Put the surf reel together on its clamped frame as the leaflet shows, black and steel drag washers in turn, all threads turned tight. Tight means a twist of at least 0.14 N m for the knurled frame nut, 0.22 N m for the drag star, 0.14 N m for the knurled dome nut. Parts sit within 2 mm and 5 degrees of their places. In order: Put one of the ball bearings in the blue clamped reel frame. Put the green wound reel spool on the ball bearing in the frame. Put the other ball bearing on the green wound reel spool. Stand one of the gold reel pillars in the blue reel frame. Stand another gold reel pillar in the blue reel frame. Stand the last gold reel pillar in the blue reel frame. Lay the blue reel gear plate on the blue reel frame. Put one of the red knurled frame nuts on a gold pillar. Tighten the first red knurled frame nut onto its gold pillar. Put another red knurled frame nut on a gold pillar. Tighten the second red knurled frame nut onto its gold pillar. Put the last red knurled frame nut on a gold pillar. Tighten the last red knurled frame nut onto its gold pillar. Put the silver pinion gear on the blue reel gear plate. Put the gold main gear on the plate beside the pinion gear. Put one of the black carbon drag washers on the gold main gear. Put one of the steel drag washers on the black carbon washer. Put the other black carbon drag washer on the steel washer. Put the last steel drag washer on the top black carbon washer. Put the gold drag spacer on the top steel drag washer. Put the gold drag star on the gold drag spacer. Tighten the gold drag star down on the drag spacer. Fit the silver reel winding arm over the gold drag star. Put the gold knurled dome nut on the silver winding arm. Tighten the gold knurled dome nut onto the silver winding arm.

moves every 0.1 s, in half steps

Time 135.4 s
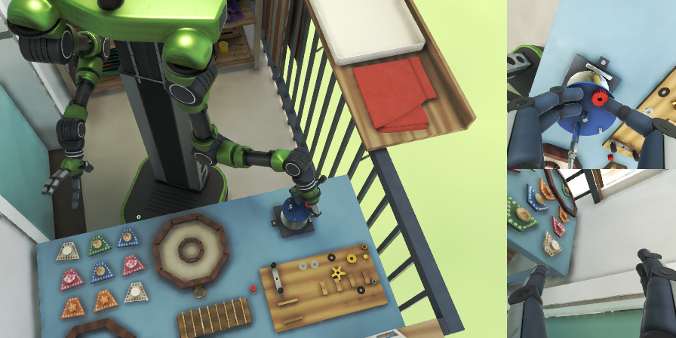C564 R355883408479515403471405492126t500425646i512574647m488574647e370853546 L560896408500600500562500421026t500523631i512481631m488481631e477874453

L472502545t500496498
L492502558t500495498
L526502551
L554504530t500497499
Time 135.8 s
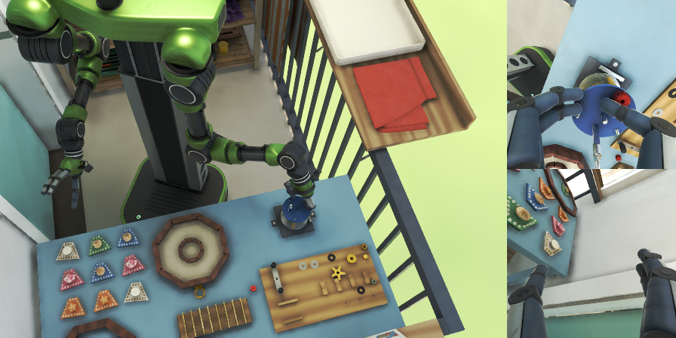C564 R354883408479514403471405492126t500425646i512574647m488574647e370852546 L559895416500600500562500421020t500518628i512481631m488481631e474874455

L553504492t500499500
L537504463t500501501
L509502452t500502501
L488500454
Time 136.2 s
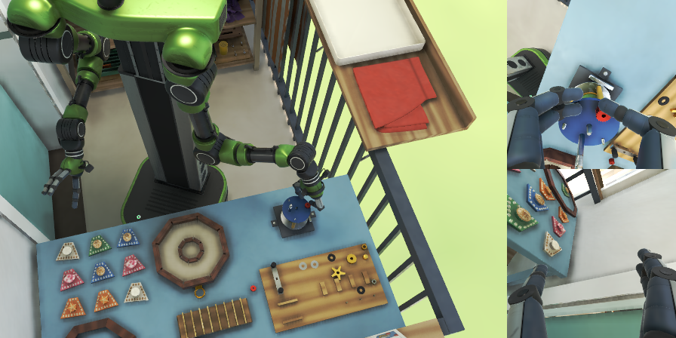C564 R355883408479514403471405492126t500425646i512574647m488574647e370853546 L565896412500600500562500422020t500518629i512481631m488481631e479874453

L469502466t500503501
L455502478
L450502501
L456502522t500497499
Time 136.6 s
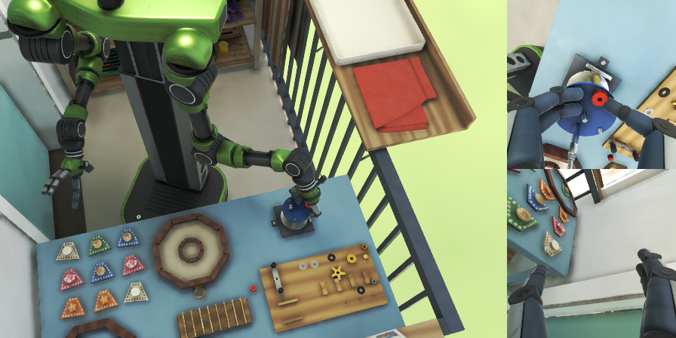C564 R355883408479515403471405492126t500425646i512574647m488574647e370853546 L560896408500600500562500422026t500524631i512481631m488481631e477874453

L472502548t500496498
L494502560t500495498
L526502551
L555502529t500497499
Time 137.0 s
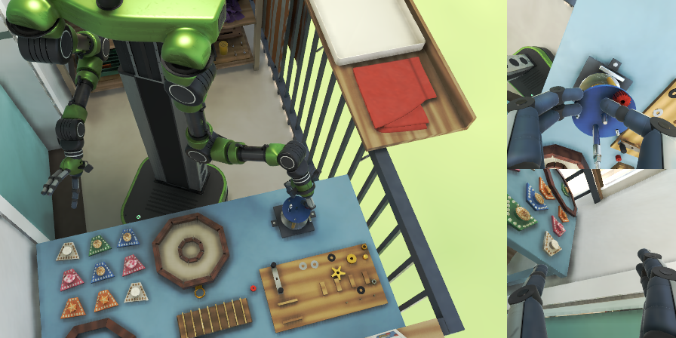C564 R354883408479514403471405492126t500425646i512574647m488574647e370853546 L558896415501600500562500421021t500519629i512481631m488481631e472874455

L559504492t500499500
L547504461t500501501
L520502445504500501500t500502501
L499498448
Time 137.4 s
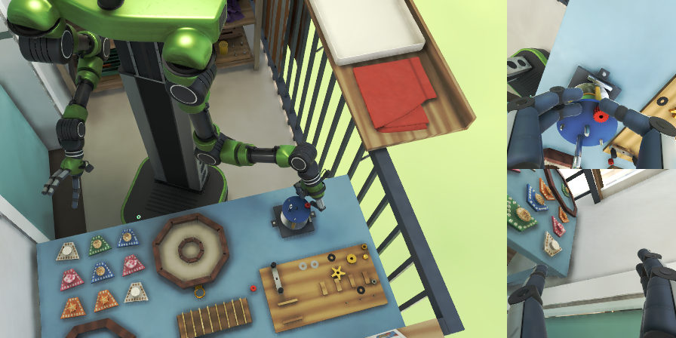C564 R355883408479514403471405492126t500425646i512574647m488574647e370853546 L566896412500600501562501421021t500519629i512481631m488481631e480873452

L491498462504500501500
L492500479
hold
hold
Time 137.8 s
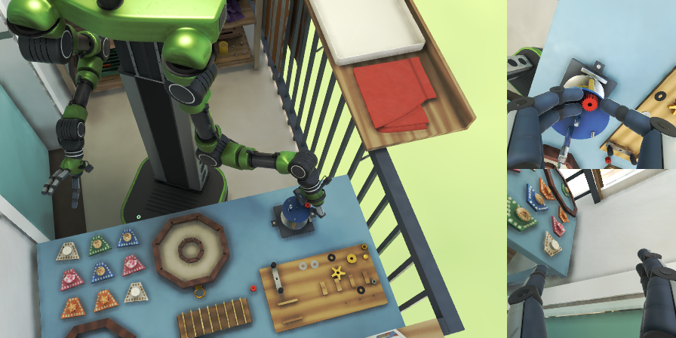C564 R355883408479514403471405492126t500425646i512574647m488574647e370853546 L565896407499600502562502421022t500520629i512481631m488481631e482873451

hold
hold
L502502518499500499500
L504502531496500499500
L495502520
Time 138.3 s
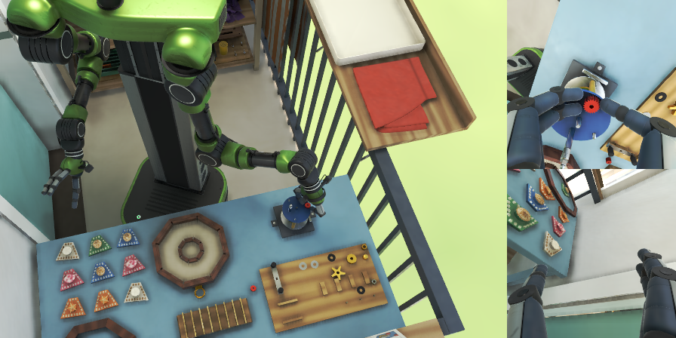C564 R355883408479514403471405492126t500425646i512574647m488574647e370853546 L565896409500600502562502421022t500520629i512481631m488481631e481873452

L481502496496500499500
L467502486
L457502488
L454502506
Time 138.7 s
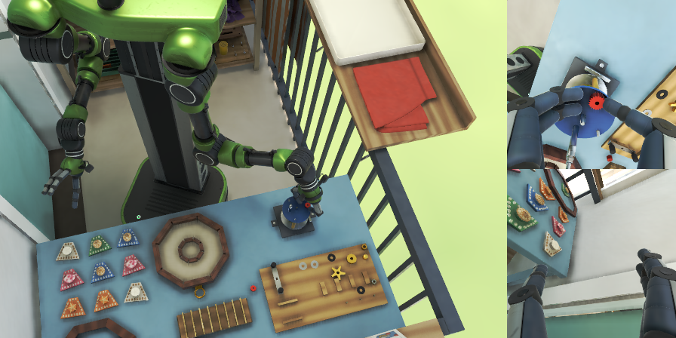C564 R355883408479514403471405492126t500425646i512574647m488574647e370852546 L562896408500600500562500422025t500523630i512481631m488481631e478874453

L457502523t500496499
L474502546t500495498
L494502560t500494498
L527502550
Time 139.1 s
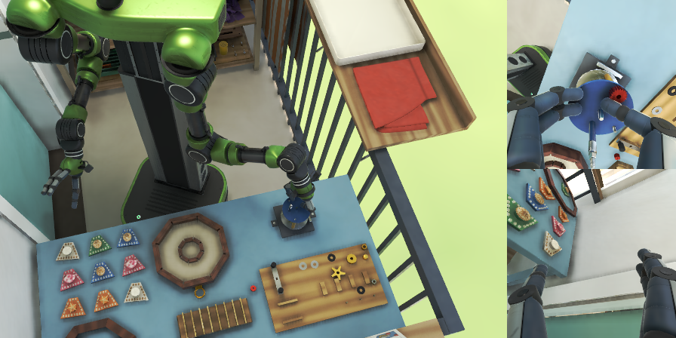C564 R354883408479514403471405492126t500425646i512574647m488574647e370853546 L557896413500600500562500421021t500519629i512481631m488481631e472874455

L555502526
L553502489t500501500
L537502460t500502501
L508502450
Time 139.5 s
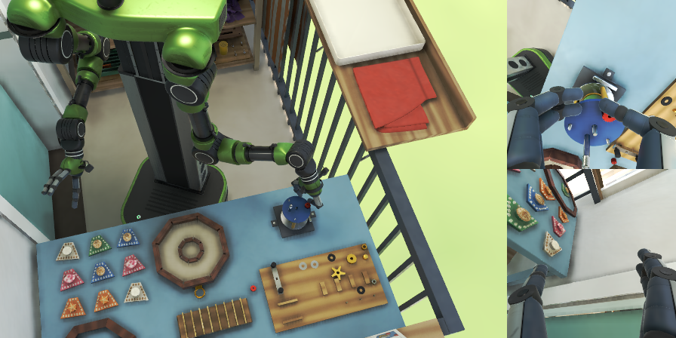C564 R355883408479514403471405492126t500425646i512574647m488574647e370853546 L564896414500600500562500421020t500518629i512481631m488481631e478874453

L488502454t500502501
L469502466t500503501
L455504478
L448504498
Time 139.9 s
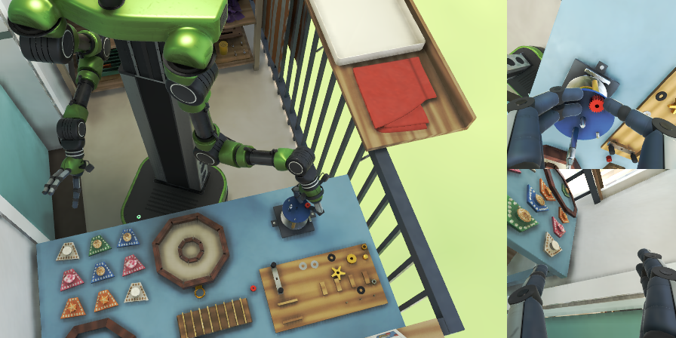C564 R355883408479514403471405492126t500425646i512574647m488574647e370852546 L563896408500600500562500422026t500524631i512481631m488481631e478874453

L452502513t500496499
L466502507t500495498
L487502488t500495498
L513502474
